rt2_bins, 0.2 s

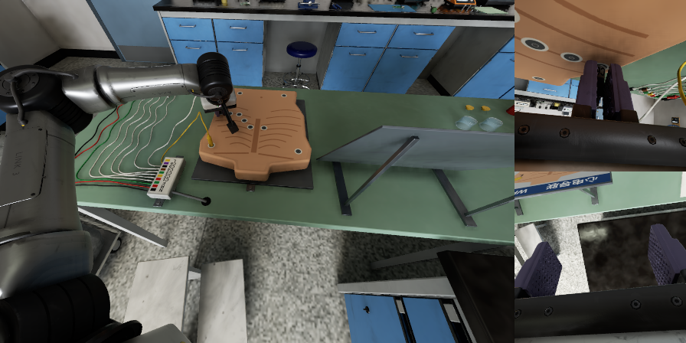R 585 -397 399, 37 21 -91, 50 -87 0, 94. L 562 411 77, 33 40 -85, -77 64 0, 11. Camera 221 40 429, 47 31 -83, 55 -84 0

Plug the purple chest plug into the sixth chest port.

0 128 128 128 128 128 128 0 128 129 130 128 128 128 185
